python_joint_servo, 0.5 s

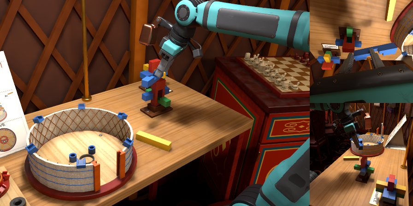R joints 11 -24 119 7 66 -19, 482 -57 194, 36 5 -93, -11 99 1, 47. Camera -9 820 611, 44 -76 -48, -84 -53 7
arm.servo_j([0.196, -0.422, 2.072, 0.130, 1.145, -0.333])
arm.gripper.move(0.047)

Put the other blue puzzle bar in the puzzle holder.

arm.servo_j([0.353, -0.433, 2.220, 0.076, 1.000, -0.215])
arm.gripper.move(0.037)
